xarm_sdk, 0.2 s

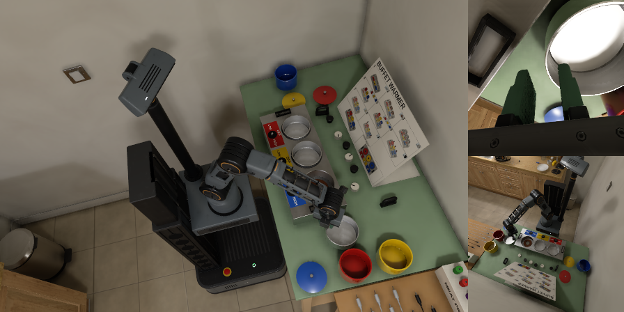R 425 -244 948, -1 0 -100, 79 -62 -1, 28. Base. Camera 221 -650 2240, -5 51 -86, 97 -20 -17
arm.set_servo_cartesian([424.9, -243.9, 947.6, -179.5, 0.6, 51.9])
arm.set_gripper_position(256)
base.move(0.0, 0.0, 0.0)

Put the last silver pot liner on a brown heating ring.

arm.set_servo_cartesian([425.4, -245.2, 942.5, -179.7, 0.1, 51.0])
base.move(0.1, 0.0, 0.0)
